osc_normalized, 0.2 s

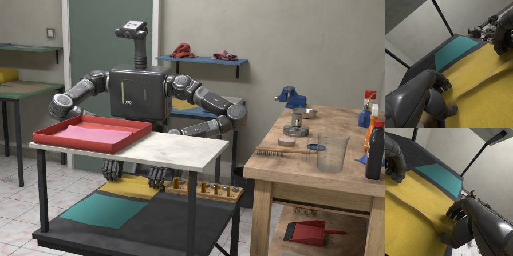R 376 12 20, 17 8 -98, 98 -7 16, 42, tips 15 19 124, 21 76 125, 4 76 125, -13 77 121, -28 79 109. L 399 198 19, 14 -11 -98, -98 14 -16, 42, tips 15 -19 124, 21 -76 126, 4 -76 125, -12 -77 121, -28 -79 109. Base. Camera 2230 745 767, -95 -20 -25, -22 98 3

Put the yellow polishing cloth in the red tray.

[-0.032, 0.004, 0.002, 0.000, 0.000, 0.000, -0.08, 0.002, -0.007, 0.002, 0.000, 0.000, 0.000, 0.000, 0.000, 0.000, 0.000, 0.000, 0.000, 0.000, 0.000, 0.000, -0.036, 0.005, 0.001, 0.000, 0.000, 0.000, -0.11, 0.002, 0.009, -0.002, 0.000, 0.000, 0.000, 0.000, 0.000, 0.000, 0.000, 0.000, 0.000, 0.000, 0.000, 0.000, 0.000, 0.000, 0.000]
